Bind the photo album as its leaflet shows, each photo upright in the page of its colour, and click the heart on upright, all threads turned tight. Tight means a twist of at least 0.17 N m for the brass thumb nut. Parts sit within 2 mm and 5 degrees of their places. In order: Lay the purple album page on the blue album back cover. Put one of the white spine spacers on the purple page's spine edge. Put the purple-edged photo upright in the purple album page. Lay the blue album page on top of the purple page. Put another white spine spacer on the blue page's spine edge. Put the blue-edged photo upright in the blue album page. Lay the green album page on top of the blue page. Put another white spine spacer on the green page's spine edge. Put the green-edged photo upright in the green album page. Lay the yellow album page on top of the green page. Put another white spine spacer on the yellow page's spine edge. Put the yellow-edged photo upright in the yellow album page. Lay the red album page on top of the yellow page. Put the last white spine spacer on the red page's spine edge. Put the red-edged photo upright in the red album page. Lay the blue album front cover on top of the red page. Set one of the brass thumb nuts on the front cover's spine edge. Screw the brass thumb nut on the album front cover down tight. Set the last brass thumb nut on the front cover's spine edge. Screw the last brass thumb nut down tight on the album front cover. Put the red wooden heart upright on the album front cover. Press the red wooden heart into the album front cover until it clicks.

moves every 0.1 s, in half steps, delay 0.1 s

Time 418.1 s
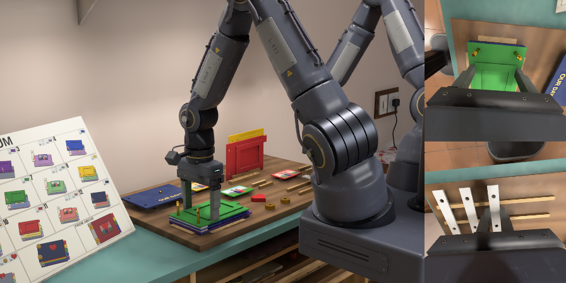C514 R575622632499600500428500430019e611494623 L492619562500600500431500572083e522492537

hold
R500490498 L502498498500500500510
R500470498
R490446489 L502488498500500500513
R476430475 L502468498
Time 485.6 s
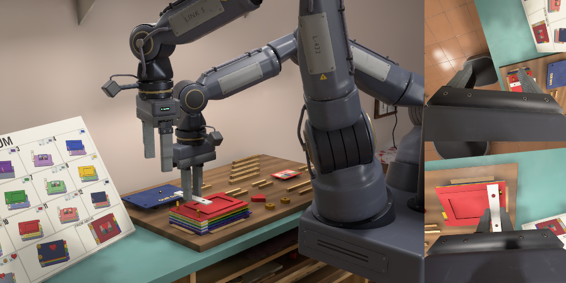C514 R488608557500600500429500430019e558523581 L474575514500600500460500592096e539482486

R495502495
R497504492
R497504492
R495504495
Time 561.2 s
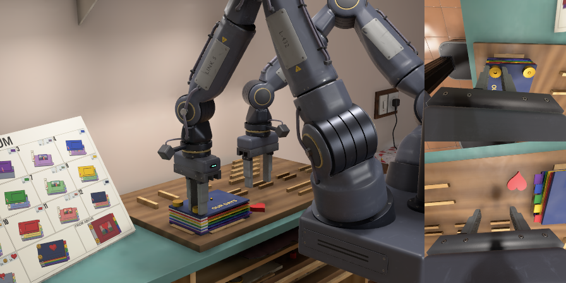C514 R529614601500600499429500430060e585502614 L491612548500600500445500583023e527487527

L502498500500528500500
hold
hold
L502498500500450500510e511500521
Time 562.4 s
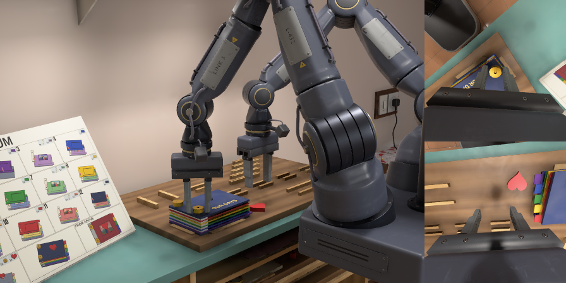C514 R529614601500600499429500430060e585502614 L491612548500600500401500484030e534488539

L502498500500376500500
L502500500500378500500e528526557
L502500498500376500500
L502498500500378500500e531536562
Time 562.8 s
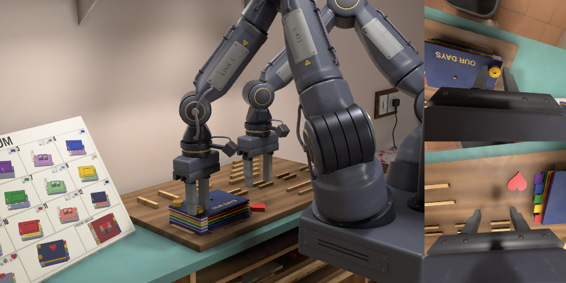C514 R529614601500600500429500430060e585502614 L491612548500600500451500413030e540492551

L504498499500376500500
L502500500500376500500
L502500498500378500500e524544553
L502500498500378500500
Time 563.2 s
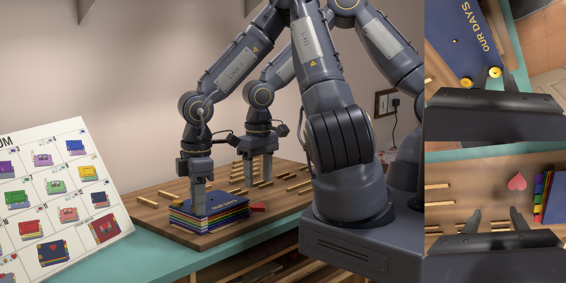C514 R529614601500600499429500430060e585502614 L491612548500600500537500407030e546500563

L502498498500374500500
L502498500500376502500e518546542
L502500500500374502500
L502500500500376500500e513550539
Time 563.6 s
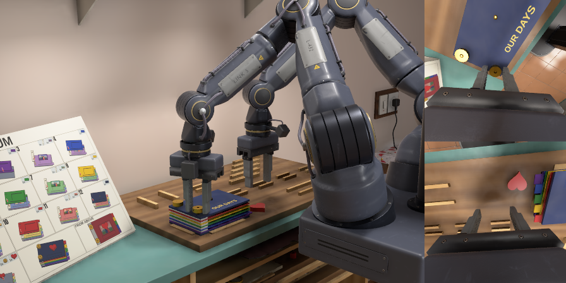C514 R529614601500600499429500430060e585502614 L491612548500600500596500470030e551509573

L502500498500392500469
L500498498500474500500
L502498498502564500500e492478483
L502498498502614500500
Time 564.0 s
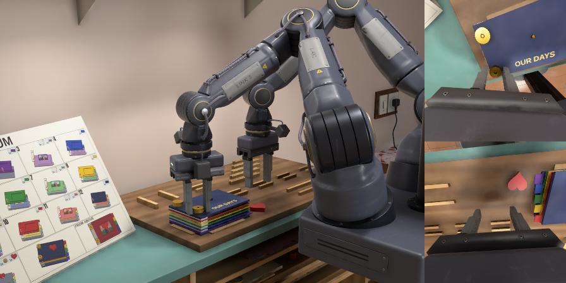C514 R529614601500600499429500430060e585502614 L491612548500600500595500531030e553515578

L502500498500624500500
L502498500500624500500e483456464
L502498500500626500500
L502498500500626500500
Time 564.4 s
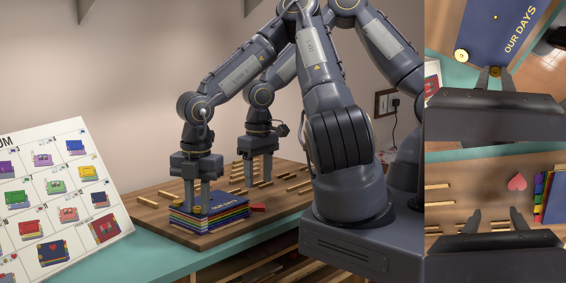C514 R529614601500600499429500430060e585502614 L491612548500600500587500450023e550507571

L502498500502624500500e475458451
L502498500502624500500
L502498500500624500500
L502498498500626500500e470464444
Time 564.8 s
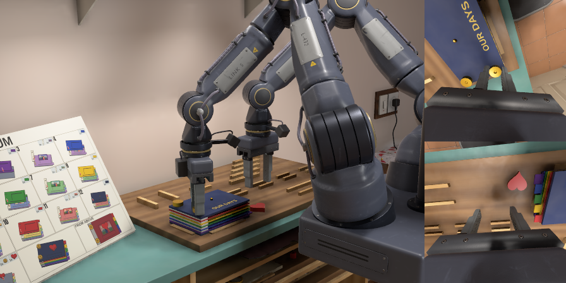C514 R529614601500600499429500430060e585502614 L491612548500600500515500401023e545498561

L504498497502624500500
L504498497502624500500e468474444
L502498498500624500500
L502498498500624500500
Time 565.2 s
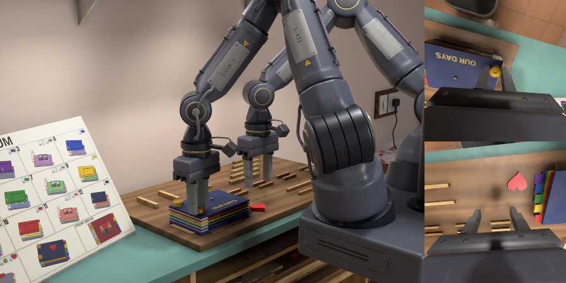C514 R529614601500600499429500430060e585502614 L491612548500600500432500427023e539491548

L502498498500622500500
L502498498500622500500e471490451
L502498498500624500500
L502498498500622500500
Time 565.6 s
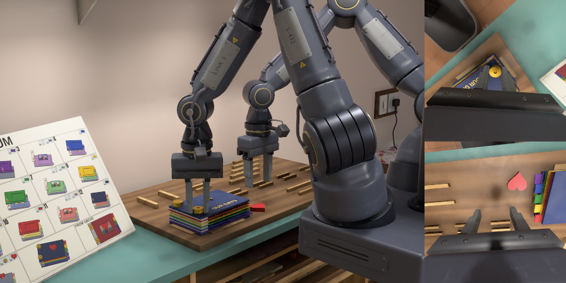C514 R529614601500600499429500430060e585502614 L491612548500600500400500508023e532488537

L502498500500624500500e474496459
L500498500500622500500
L502498500500622500500
L502498500500624500500e477502463
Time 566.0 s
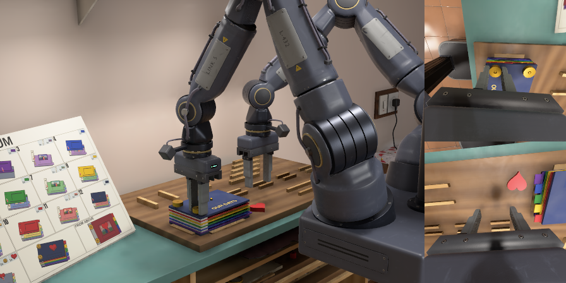C514 R529614601500600499429500430060e585502614 L491612548500600500444500583023e527487528

L502498500502618500500
L502498500502572500500
L502498500500528500500
hold
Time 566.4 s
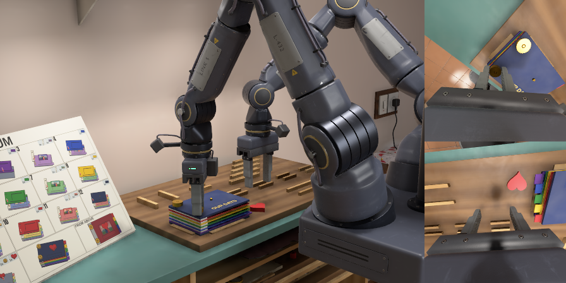C514 R529614601500600499429500430060e585502614 L491613548500600500516500599023e523487521

hold
L502498502500450500510
L502498502500402500507e519498534
L502498500500376500500
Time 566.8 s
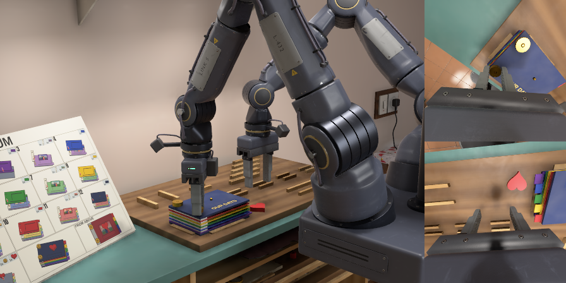C514 R529614601500600499429500430060e585502614 L491613548500600500507500600023e523487522

L502498500500376500500
L502500498500380500500e524502543
L502500500500380500500
L504498499498376500500
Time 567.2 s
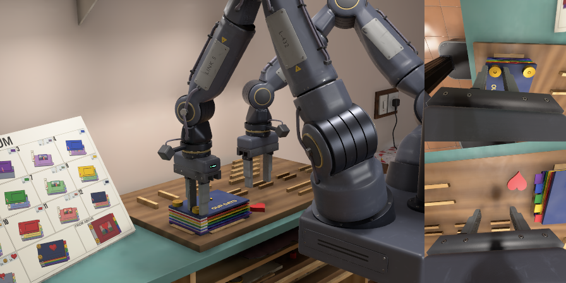C514 R529614601500600499429500430060e585502614 L491612548500600500428500569030e528487530

L502498500498376500500
L502498498500380500500e525510553
L502500498500378500500
L502500500500378500500
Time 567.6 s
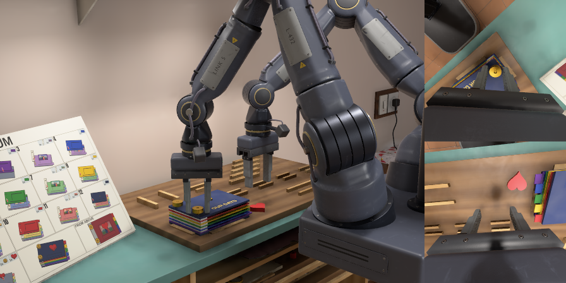C514 R529614601500600499429500430060e585502614 L491612548500600500401500487030e534488540

L502498500500380500500e530522556
L502498498500380500500
L504498499500380500500
L502500500500378500500e528534559
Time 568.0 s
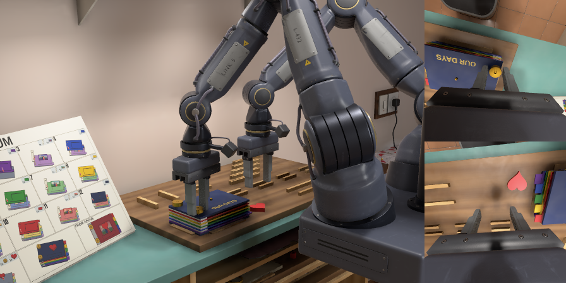C514 R529614601500600499429500430060e585502614 L491612548500600500446500416030e540492551

L502500500500378500500
L502500498500378500500e526542557
L502498498500380500500
L502498498500380500500e523544549
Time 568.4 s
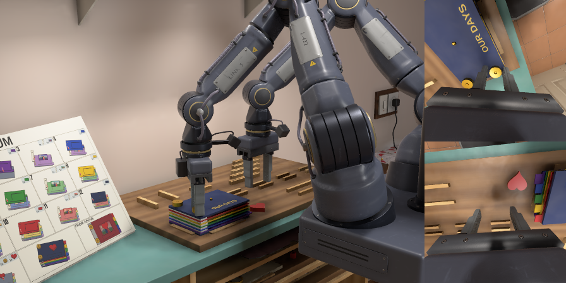C514 R529614601500600499429500430060e585502614 L491612548500600500532500405030e546500563

L502500500500380500500
L502500500500378500500e518548544
L502498500500380500500
L502498498500378502500e515546536
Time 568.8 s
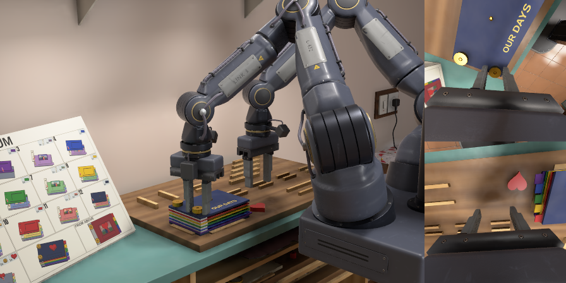C514 R529614601500600499429500430060e585502614 L491612548500600500593500463030e551509572

L502500498500394502469
L502500498500478500500
L502500498500566500500e490478483
L500498498502614500500
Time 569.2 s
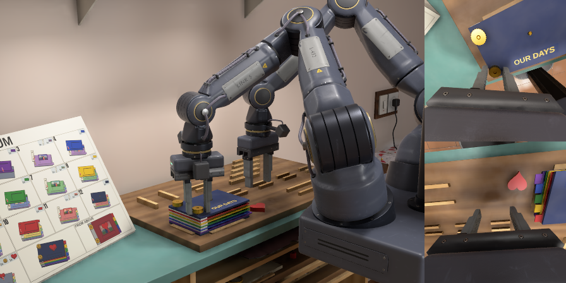C514 R529614601500600499429500430060e585502614 L491612548500600500597500523030e553515577

L502498500500624500500e483458464
L502498500500622500500
L502498500500624500500e480460460
L502498500500626500500
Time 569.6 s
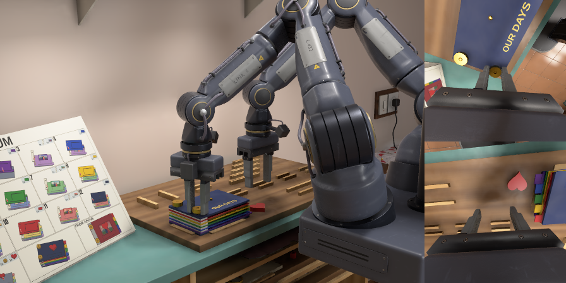C514 R529614601500600499429500430060e585502614 L491613548500600500582500443024e550506570

L502498500500626500500
L504498499500626500500e473460447
L504498499500626498500
L504498499500624498500e470470446
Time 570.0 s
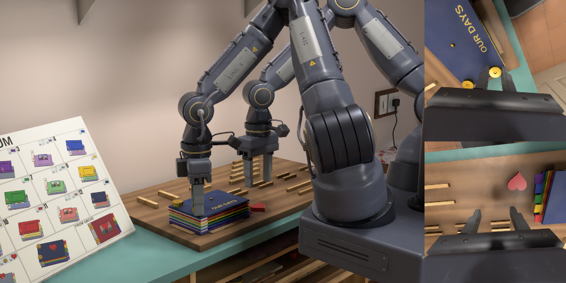C514 R529614601500600499429500430060e585502614 L491613548499600500506500400024e545497560

L502498500502624500500
L502498500502622500500e468476446
L502498500502624500500
L502498500500624500500
